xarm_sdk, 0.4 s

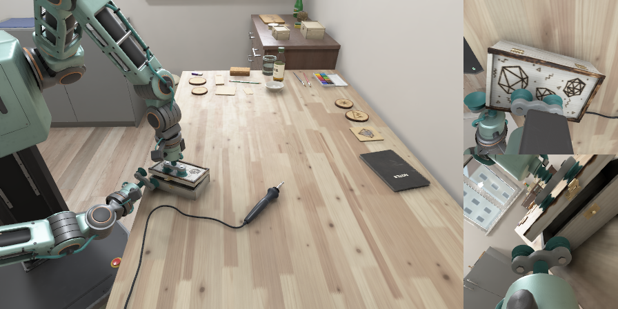R 378 282 34, -34 94 -5, 79 25 -56, 0. L 439 339 51, 6 1 -100, 94 35 6, 0. Camera 991 -1 587, -55 58 -60, 72 69 0
right.set_servo_cartesian([378.4, 281.7, 33.9, -94.7, -55.9, 23.6])
right.set_gripper_position(0)
left.set_servo_cartesian([438.9, 339.0, 50.5, 176.7, 0.8, 110.4])
left.set_gripper_position(0)

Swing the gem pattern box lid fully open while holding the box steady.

right.set_servo_cartesian([379.2, 281.4, 31.1, -94.2, -55.7, 23.9])
left.set_servo_cartesian([435.2, 348.2, 66.2, 176.8, 18.0, 110.4])
